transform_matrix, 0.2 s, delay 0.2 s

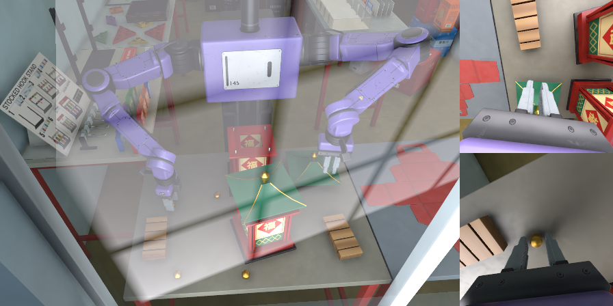R 420 -303 20, 0 0 -100, -98 19 0, 36. L 446 219 182, 0 0 -100, -18 -98 0, 16. Base. Camera 1175 -92 971, -72 0 -69, 4 100 -4
right matrix: -0.191 -0.982 -0.004 0.420 -0.982 0.191 -0.001 -0.303 0.001 0.004 -1.000 0.020; gripper: 0.036
left matrix: 0.984 -0.181 0.004 0.446 -0.181 -0.984 0.002 0.219 0.004 -0.002 -1.000 0.182; gripper: 0.016
base: 0.000 0.000 0.000

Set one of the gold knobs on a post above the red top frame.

right matrix: -0.183 -0.983 -0.004 0.420 -0.983 0.183 -0.001 -0.303 0.001 0.004 -1.000 0.013; gripper: 0.000
left matrix: 0.984 -0.181 0.004 0.445 -0.181 -0.984 0.001 0.219 0.004 -0.002 -1.000 0.182
